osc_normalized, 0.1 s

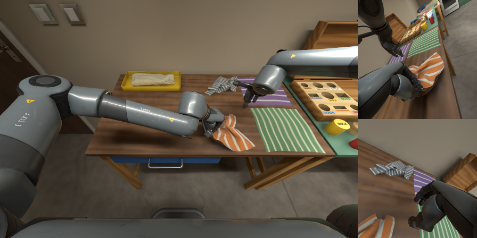R 590 -319 954, 0 -1 -100, 88 -48 0, 40, tips 17 18 123, 26 75 124, 6 75 125, -15 75 121. L 447 -137 929, 1 0 -100, -50 86 0, 0, tips 14 -41 124, 24 -50 124, 6 -50 126, -13 -48 121. Base. Head 0 52. Camera 125 0 1417, 62 0 -79, 0 -100 0

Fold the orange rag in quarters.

[0.018, 0.036, -0.022, 0.000, 0.000, -0.046, 0.17, 0.000, 0.000, 0.000, 0.000, 0.000, 0.000, 0.000, 0.000, 0.000, 0.000, 0.000, 0.000, -0.003, 0.015, 0.002, 0.000, -0.006, -0.098, 0.99, 0.000, 0.000, 0.000, 0.000, 0.000, 0.000, 0.000, 0.000, 0.000, 0.000, 0.000, 0.000, 0.000, 0.000, 0.000, 0.000, 0.000]
